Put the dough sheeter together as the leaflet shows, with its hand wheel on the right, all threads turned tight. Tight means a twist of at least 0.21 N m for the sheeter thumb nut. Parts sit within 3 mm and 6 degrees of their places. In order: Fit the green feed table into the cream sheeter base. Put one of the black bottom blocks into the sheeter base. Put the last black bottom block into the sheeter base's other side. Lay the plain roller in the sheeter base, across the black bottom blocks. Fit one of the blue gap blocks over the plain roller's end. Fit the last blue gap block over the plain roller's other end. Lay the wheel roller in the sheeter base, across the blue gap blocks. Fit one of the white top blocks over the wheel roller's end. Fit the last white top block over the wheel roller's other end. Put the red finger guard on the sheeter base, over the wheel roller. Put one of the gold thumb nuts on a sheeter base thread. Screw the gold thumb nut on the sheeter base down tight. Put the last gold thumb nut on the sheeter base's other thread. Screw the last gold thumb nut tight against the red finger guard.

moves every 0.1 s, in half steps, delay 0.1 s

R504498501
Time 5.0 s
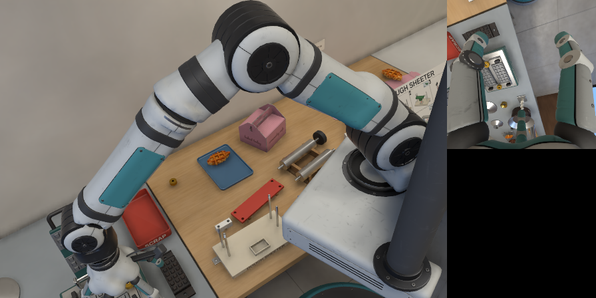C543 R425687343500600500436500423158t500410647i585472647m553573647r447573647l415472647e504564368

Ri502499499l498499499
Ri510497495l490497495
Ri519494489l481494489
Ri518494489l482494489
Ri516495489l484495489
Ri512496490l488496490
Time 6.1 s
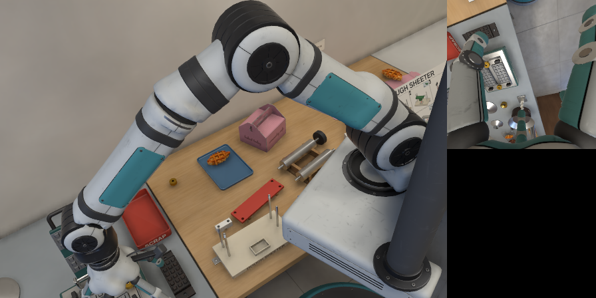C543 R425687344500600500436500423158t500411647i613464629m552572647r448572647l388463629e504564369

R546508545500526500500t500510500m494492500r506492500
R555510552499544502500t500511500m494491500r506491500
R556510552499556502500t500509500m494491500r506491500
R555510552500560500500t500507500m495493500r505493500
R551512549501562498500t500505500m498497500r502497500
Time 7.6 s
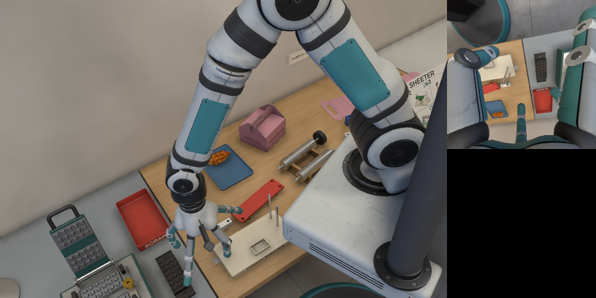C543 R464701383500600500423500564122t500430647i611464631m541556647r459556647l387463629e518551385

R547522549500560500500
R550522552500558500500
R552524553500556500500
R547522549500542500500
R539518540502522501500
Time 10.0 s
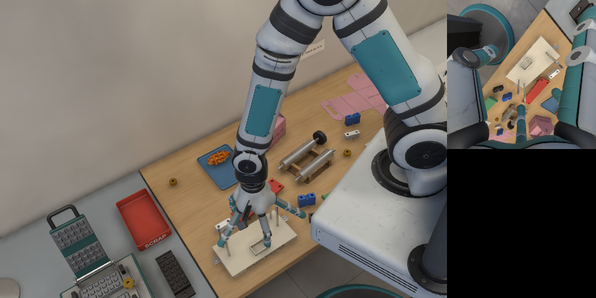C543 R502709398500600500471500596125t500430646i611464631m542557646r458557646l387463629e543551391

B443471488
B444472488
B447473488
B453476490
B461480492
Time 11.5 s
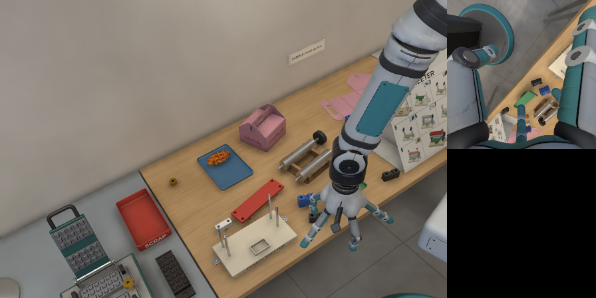C543 R548709392500600500477500597124t500430646i611464631m542557646r458557646l387463629e584552384

R519538562500492500500t500512500m494492500r506492500
R522546575500488500500t500509500m493491500r507491500
R523552585500486500500m493490500r507490500
R524554592500482500500t500503500m493490500r507490500
R525556594502482500500t500504500m497496500r503496500
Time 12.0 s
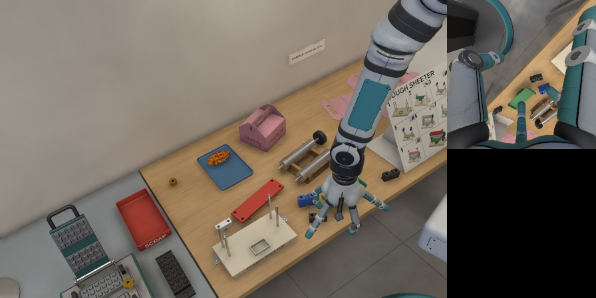C543 R553721411500600499468501595096t500443646i611464631m533545646r467545646l387463629e577562401

R527556595502482500500t500504500m497496500r503496500
R528556593502482500500t500505500
R530556593502482500500t500505500
R532556592502482500500t500503500m499498500r501498500
R533556588500486500500t500508499i500501500m495494499r505494499l502501502
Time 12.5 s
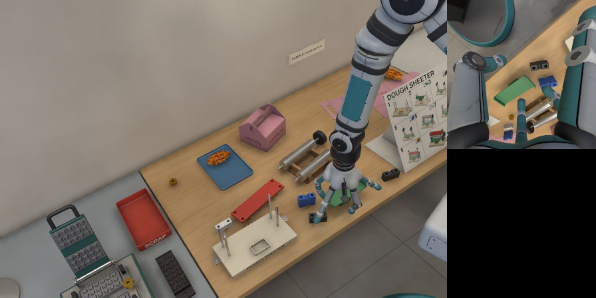C543 R559737436500600500452500588084t500449646i611464631m529540646r471540646l387463629e577577423

R533554578500492500500t500501500i502500498m500499500r501500500l500501500
R532548565i503499497m501501500r499501500
R528538546l499500499
R522528528502500500500l499499499
R513516513
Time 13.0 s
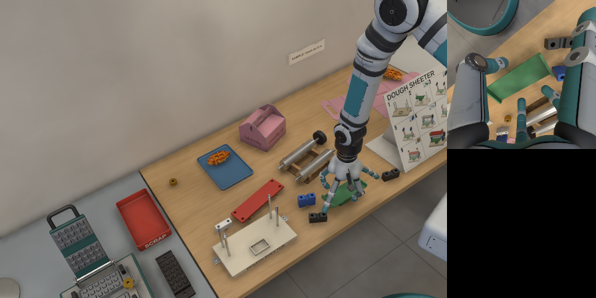C543 R567750454500600499447501585081t500451646i611464631m529539646r471539646l388464630e582589436

hold
hold
hold
hold
hold
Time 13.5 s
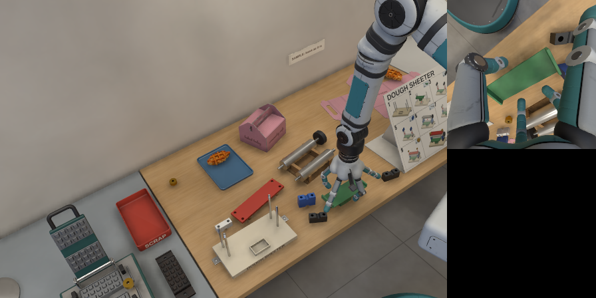C543 R568751455500600500447500585082t500451646i612464630m529540646r471540646l387463629e582590436

R500498498
hold
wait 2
R508502510500502500500
R516504518
R515502514500502500500
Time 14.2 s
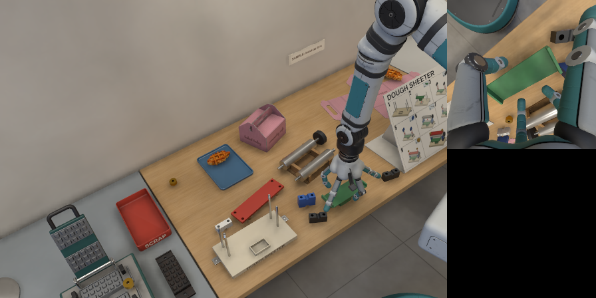C543 R569752457500600500448500585082t500451646i612464630m529540646r471540646l387463629e583590437

hold
hold
hold
R500502500
R500506500
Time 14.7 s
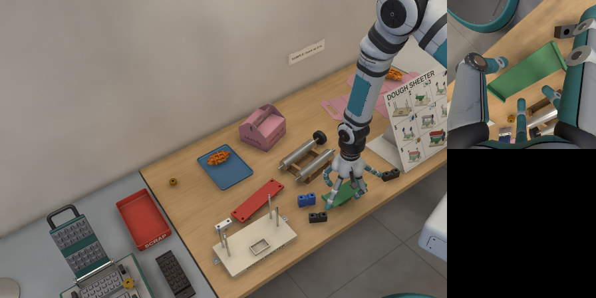C543 R570752457500600500449500586082t500451646i612464630m529540646r471540646l387463629e583591438

R498508500
R498508501
R500508500
R502510499
R502510499
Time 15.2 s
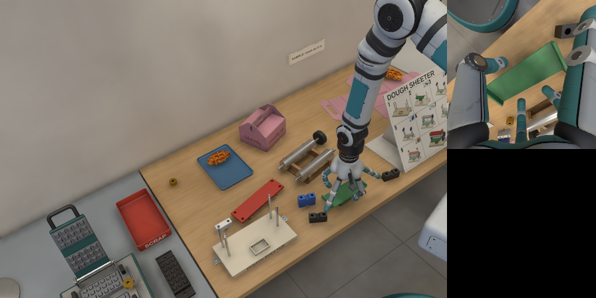C543 R569755458500600500449500586082t500451646i612464630m529540646r471540646l387463629e583593439

R502508500
R502508500
R502508499
R502510499
R502510499
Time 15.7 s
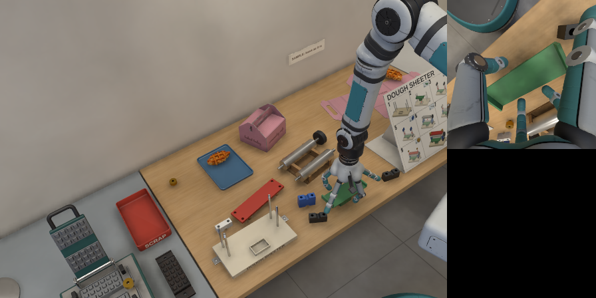C543 R570758458500600500449500586082t500451646i612464630m529540646r471540646l387463629e582596440

R502508500
R500508500
R500510498
R502510499
R502508500
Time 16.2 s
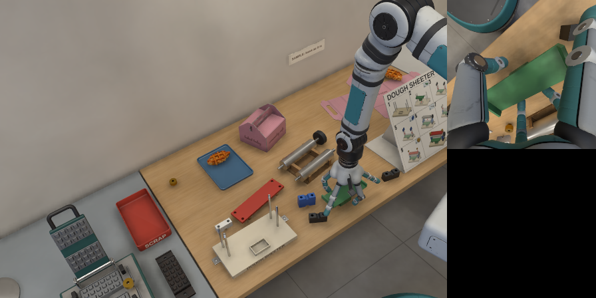C543 R570761457500600500449500586082t500451646i612464630m529540646r471540646l387463629e581598440

R502508500
R500508500
R502510499
R502510499
R502510499
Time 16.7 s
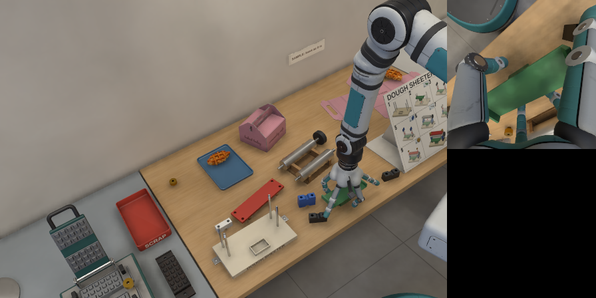C543 R570764458500600500449500586082t500451646i612464630m529540646r471540646l387463629e581601441

R500506500
hold
hold
hold
Rt500503500i500500499m498498500r502498500
Rt500507500m496495500r504495500
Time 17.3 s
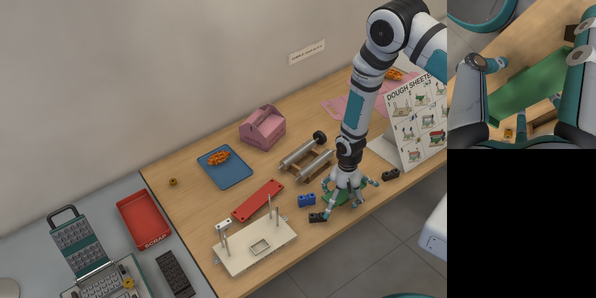C543 R569765458500600500449500586081t500451646i613463629m529539646r471539646l387463629e581602441

Rt500510500m494492500r506492500
Rt500511500i501500499m493491500r507491500
Rt500511500m493491500r507491500
Rt500511500m493491500r507491500
Rt500511500m493491500r507491500
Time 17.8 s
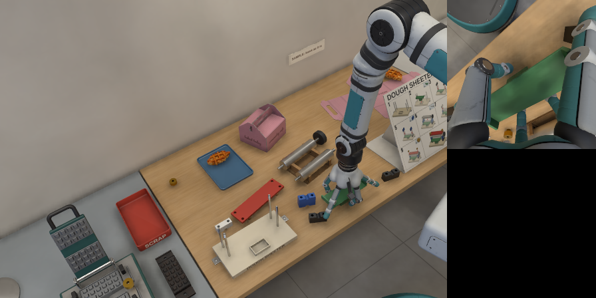C543 R569765458500600500449500586052t500467647i611464631m520528646r480528646l387463629e581602441

Rt500512500m493491500r507491500
Rt500512500m493490500r507490500
Rt500511500m493490500r507490500
Rt500501500m499498500r501498500
Rt500506496i500500499m498496497r503496497l501501501
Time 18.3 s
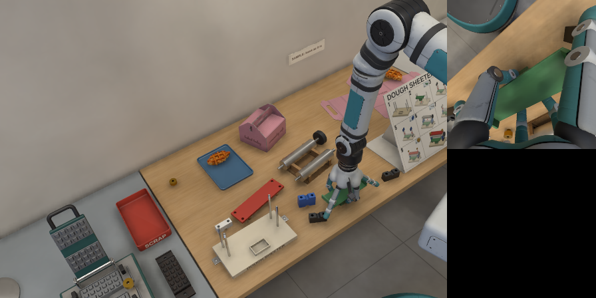C543 R569765458500600500449500586029t500478648i611464631m513519648r487519648l387463629e581602441

Rt500512492i498501502m495492494r506491493l504502504
Rt500514491i494502505m494491493r506490493l506502506
Rt500515492i493502506m494489494r507489493l506502505
Rt500512494i492503507m496491496r505491495l506502505
Ri492503507r505490495l506502505
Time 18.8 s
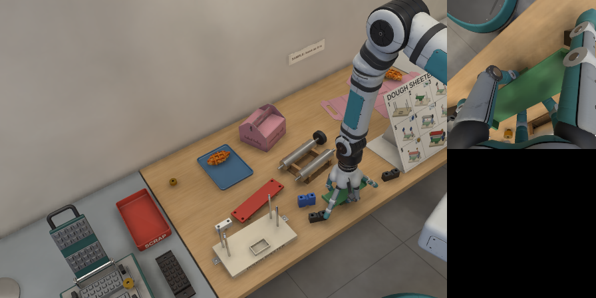C543 R569765458500600500449500586027t500480646i608465634m512519646r487519646l392465633e581602441

Ri492502506l506502505
Ri492502506
R499486496
R494462492
R475442482
R449436464
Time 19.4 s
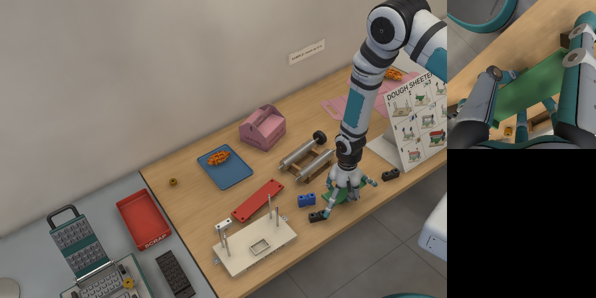C543 R568760457500600500449500586028t500480646i608466634m512519647r487519647l391465633e580596438

R426442446t500513494m496489495r506488494
R413450435502500500500t500514493m495487494r507487493
R406456429t500516492m494486493r508485492
R406458427500500502500
R408460429500500502500
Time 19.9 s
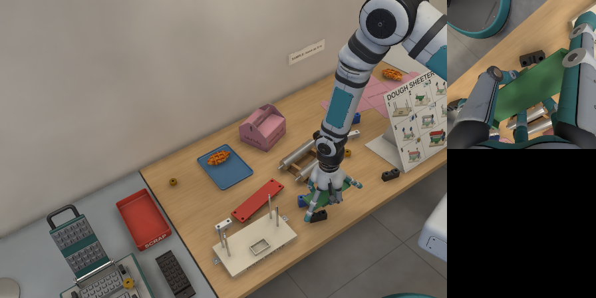C543 R546746441500600501449499586027t500480646i608466634m512519647r487519647l391466633e568585419

R405462433m495486493
R398466437500500502500
R392472442
R391484448501500502500
R390500450
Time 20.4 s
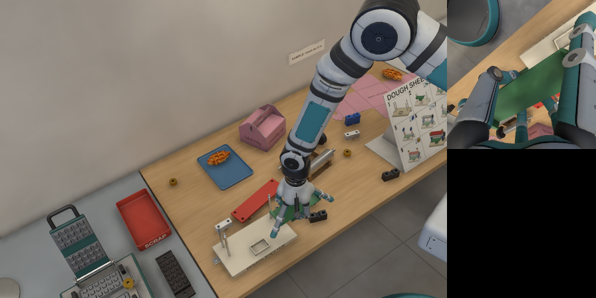C543 R518738424499600502449498586027t500480647i608466634m512519647r487519647l391466633e558584402

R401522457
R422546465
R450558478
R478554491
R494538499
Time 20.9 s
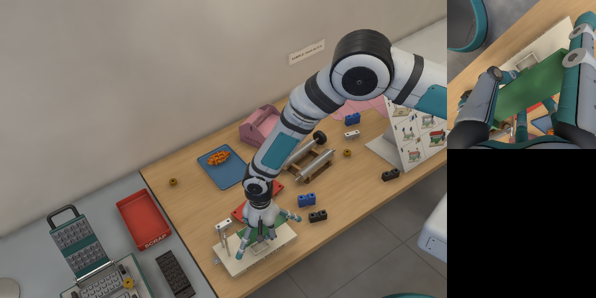C543 R496748414499600503449497586027t500480647i608466634m512519647r487519647l391466633e549600397

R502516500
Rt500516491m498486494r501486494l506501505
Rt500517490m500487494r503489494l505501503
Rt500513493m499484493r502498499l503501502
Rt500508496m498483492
